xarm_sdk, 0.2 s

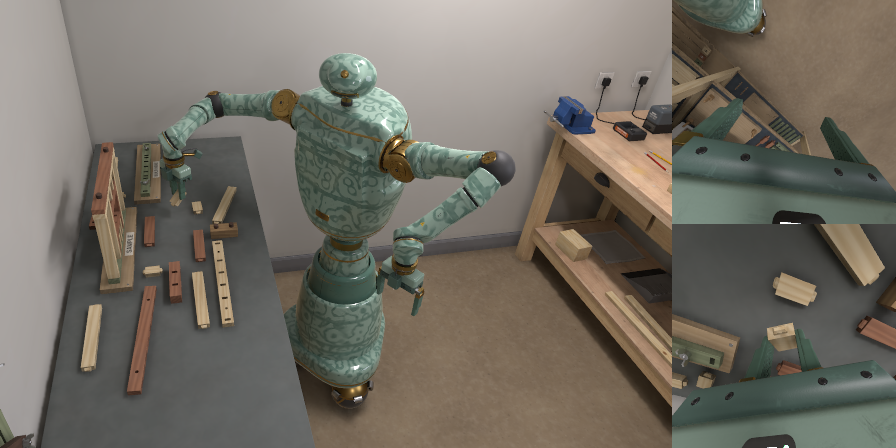R 412 -436 920, -1 -1 -100, -1 100 -1, 31. L 310 422 928, 0 0 -100, 1 100 0, 110. Base. Camera 1326 963 2021, -64 -49 -60, -65 76 7
right.set_servo_cartesian([411.9, -435.8, 919.9, -179.4, -0.5, -179.5])
right.set_gripper_position(239)
left.set_servo_cartesian([309.7, 422.5, 928.3, 179.8, 0.2, 179.7])
left.set_gripper_position(850)
base.move(0.0, 0.0, 0.0)

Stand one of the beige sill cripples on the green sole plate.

right.set_servo_cartesian([385.3, -479.8, 926.5, -179.5, -11.0, -169.0])
right.set_gripper_position(0)
base.move(0.0, 0.1, 0.0)
